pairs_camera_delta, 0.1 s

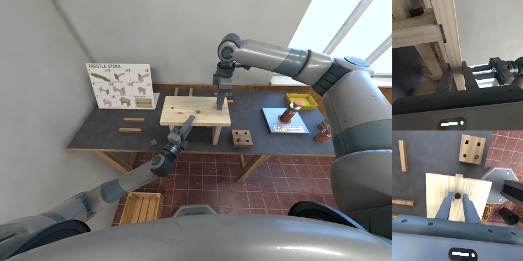R 116 -128 654, 1 59 81, -3 81 -59, 30. L -20 -50 646, 45 -73 52, 0 -58 -81, 26. Base. Head -4 54. Camera 702, 0 -58 -81

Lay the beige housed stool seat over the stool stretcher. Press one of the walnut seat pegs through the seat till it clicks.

R: position x=+0 y=-3 z=-6 | L: position x=+0 y=-1 z=-1 rotation rx=+1.1 ry=+0.4 rz=-0.4 grip=-26 | base forward=+0 left=+0 turn_left=+0.0
